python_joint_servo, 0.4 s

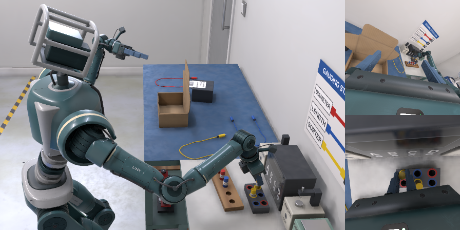R joints 56 38 -31 71 -138 88 19, 631 -386 62, 39 -7 -92, -17 -99 0, 16. L joints 25 40 30 126 -89 83 15, 426 287 325, 71 -68 -19, -57 -71 42, 110. Torso joints 364. Base. Camera -139 -1263 1003, 36 78 -51, 91 -41 2
right.servo_j([0.969, 0.663, -0.544, 1.231, -2.402, 1.543, 0.334])
right.gripper.move(0.016)
left.servo_j([0.429, 0.701, 0.515, 2.203, -1.559, 1.448, 0.260])
left.gripper.move(0.110)
torso.move(0.364)
base.move(0.000, 0.000, 0.000)

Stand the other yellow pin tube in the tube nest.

right.servo_j([0.946, 0.662, -0.549, 1.225, -2.405, 1.513, 0.335])
right.gripper.move(0.031)
